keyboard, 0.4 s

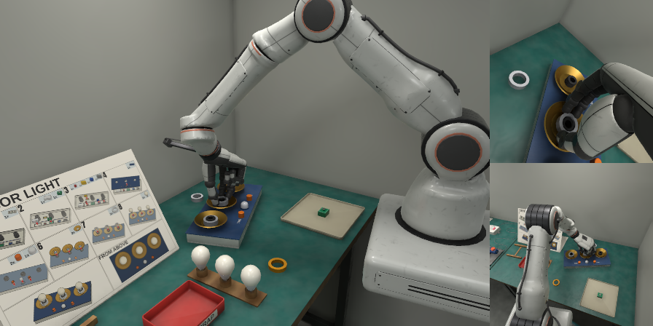R -83 531 1032, 0 100 -1, 46 1 89, 33, tips 21 38 176, 33 90 177, 9 93 177, -14 59 80, -31 59 72. Base. Camera 594, 0 37 93, 100 1 0

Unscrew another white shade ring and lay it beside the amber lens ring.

> a1 s1 q41 x15 ring 0 1 -1
